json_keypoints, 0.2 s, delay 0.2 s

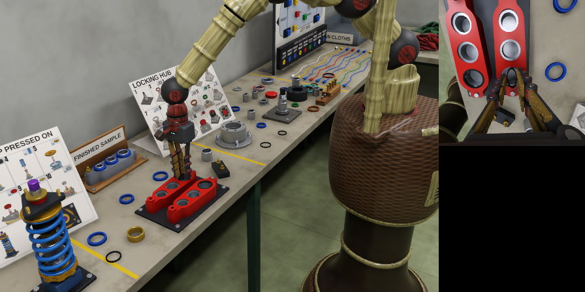R 385 588 65, -1 0 -100, 97 25 -1, 21. Base. Camera -621 1229 799, 69 -54 -48, -64 -77 -5
{"arm": {"points": [385.5, 588.2, 185.4, 364.7, 583.1, 65.5, 404.7, 593.3, 65.3]}, "base": [0.0, 0.0, 0.000]}

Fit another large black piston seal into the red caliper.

{"arm": {"points": [384.1, 588.3, 185.0, 350.6, 579.9, 65.1, 417.2, 596.9, 65.0]}}
